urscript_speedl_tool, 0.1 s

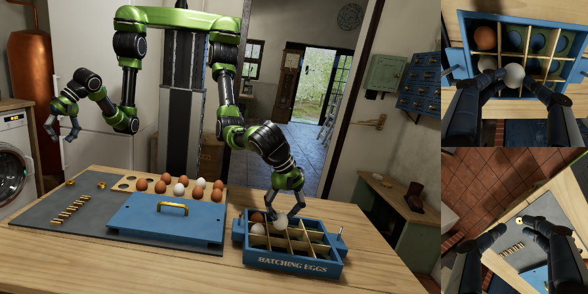R -554 321 868, -9 99 -11, 64 14 76, 25, tips 0 -22 145, 12 20 146, -12 20 146. L 227 390 612, 7 100 -1, 99 -7 -10, 26, tips 0 22 146, 12 -21 147, -12 -21 147. Base. Camera 501, 4 32 95, 99 -12 0

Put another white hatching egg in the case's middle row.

speedl(in_tool([0.000, 0.000, 0.000, 0.00, 0.00, 0.00]), a=5) # right
rq_move(204) # right
set_thumb([0.000, 0.000, 0.000]) # right
set_index([0.000, 0.000, 0.000]) # right
set_middle([0.000, 0.000, 0.000]) # right
speedl(in_tool([-0.002, -0.003, -0.003, 0.00, 0.00, 0.00]), a=5) # left
rq_move(233) # left
set_thumb([0.000, 0.000, 0.000]) # left
set_index([0.000, 0.000, 0.000]) # left
set_middle([0.000, 0.000, 0.000]) # left
set_base([0.000, 0.000, 0.00])
